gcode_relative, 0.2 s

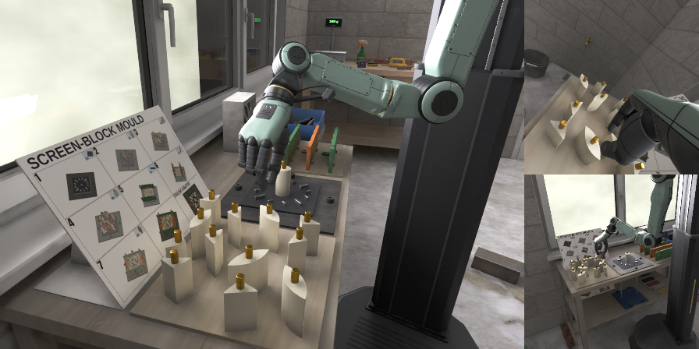R 433 -292 163, 3 0 -100, 100 5 3, 9, tips 19 36 148, 21 77 150, 8 52 89, -13 49 79. Base. Camera 1012 54 466, -78 -48 -40, -53 84 2

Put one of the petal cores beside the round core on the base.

G91 G1 X51.9 Y19.6 Z-1.4 A-0.2 B-0.1 C8.0 S9.9
